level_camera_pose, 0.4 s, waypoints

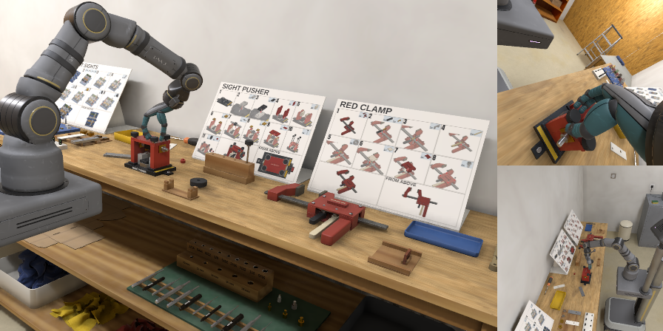R -265 304 1267, 0 100 1, -95 0 31, 29, tips 13 18 105, 20 60 105, 5 60 105. Base. Camera 422, 2 28 96, 100 -7 0
R434576567500600501405500531029t500500500i500500500m500500500 B500500500

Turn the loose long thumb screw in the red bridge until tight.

R434576567500600501405500531020t500505500i500497500m500495500
